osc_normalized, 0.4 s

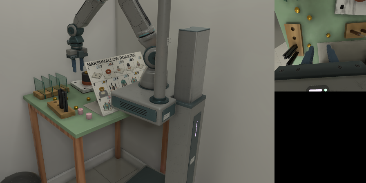R 477 164 202, 0 0 -100, -10 -99 0, 36. Base. Camera -640 1029 617, 57 -73 -37, -78 -62 2

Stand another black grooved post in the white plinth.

[-0.149, 0.548, -0.012, -0.001, -0.001, 0.069, 0.35, 0.000, 0.000, 0.000]
